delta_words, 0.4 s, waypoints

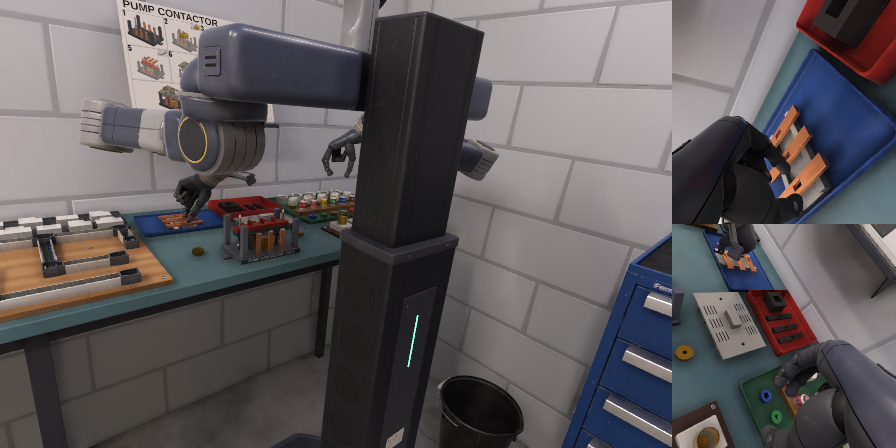R 27 208 1153, 0 100 0, -97 0 26, 37, tips 15 21 124, 24 73 126, 6 73 125, -10 40 66, -22 39 59. L -391 349 1021, -34 90 -26, 61 0 -79, 11, tips 15 -28 124, 15 -66 126, 7 -43 74, -10 -40 66, -22 -39 60. Base. Camera 390, 3 31 95, 100 -9 0

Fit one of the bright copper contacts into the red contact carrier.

R right 0 open 1t500499500i500500500m500500500r500500500l500500500 L right 1 down 17 tipaway 0 close 1t500500500i501500499m500500500r500500501l500500500 B500500500
